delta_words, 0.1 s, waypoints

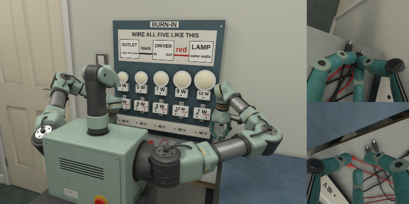R 328 450 959, 5 99 11, -95 8 -29, 24, tips 0 -20 147, 17 10 147, -17 10 147. L -281 523 1250, -35 77 53, -44 -64 63, 4, tips 0 6 142, 12 -3 145, -11 -4 144. Base. Camera 583, 1 28 96, 100 -2 0

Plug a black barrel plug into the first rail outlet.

R right 0 tipaway 0 open 1t500500500i500501500m500501500 L right 12 up 25 near 46 tipaway 3 cw 27 tipright 1 close 3t500492494i475507484m523507486 B500499499
